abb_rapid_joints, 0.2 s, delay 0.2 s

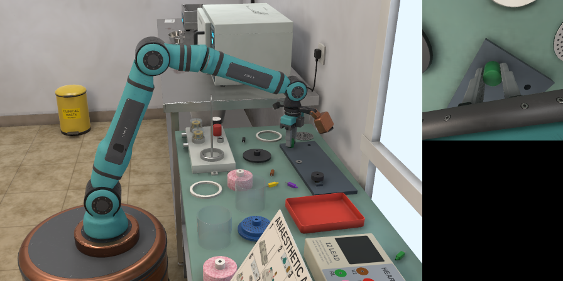R joints -15 18 93 0 69 45, 789 198 34, 0 0 -100, 49 87 0, 26. Base. Camera 685 -1605 849, -11 90 -41, 99 11 -1
MoveAbsJ [-15.3,17.6,93.1,-0.1,69.2,44.8], vmax, fine, tool0;
g_MoveTo 26.3;
Set_base [0.0,0.0,0.0];

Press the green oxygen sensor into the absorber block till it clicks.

MoveAbsJ [-15.4,15.5,91.5,-0.1,73.0,45.0], vmax, fine, tool0;
g_MoveTo 18.4;
Set_base [0.1,0.0,0.0];
